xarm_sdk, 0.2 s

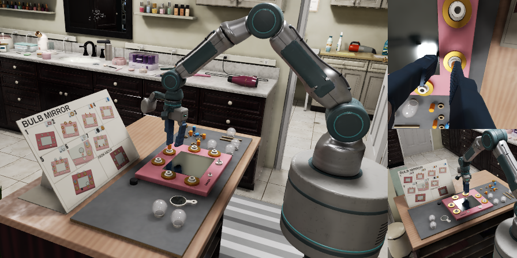R 563 278 86, 1 1 -100, 99 16 1, 27. Base. Camera -321 1061 609, 65 -67 -37, -70 -71 6
arm.set_servo_cartesian([562.5, 277.8, 86.1, 179.3, -0.3, 99.2])
arm.set_gripper_position(260)
base.move(0.0, 0.0, 0.0)

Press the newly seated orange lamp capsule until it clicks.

arm.set_servo_cartesian([561.5, 276.7, 68.3, 179.7, -0.2, 99.2])
